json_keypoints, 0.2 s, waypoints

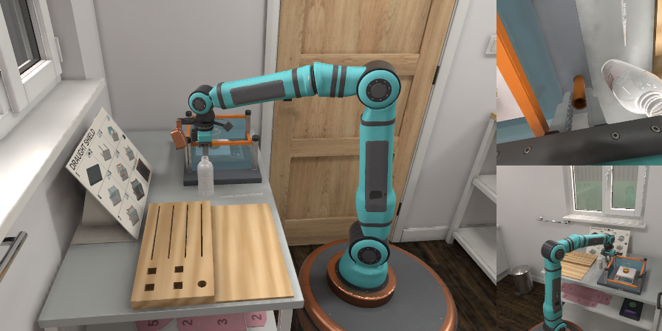R 676 64 900, 0 0 -100, -43 90 0, 20. Base. Camera 154 1159 1572, 27 -82 -50, -95 -33 2
{"arm": {"points": [676.4, 63.8, 1019.5, 684.8, 46.3, 899.4, 667.7, 82.2, 899.6]}, "base": [0.0, 0.0, 0.000]}

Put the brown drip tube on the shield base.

{"arm": {"points": [676.3, 63.8, 1018.0, 680.5, 55.0, 898.0, 671.7, 73.5, 898.1]}, "base": [-0.2, 0.1, 0.000]}
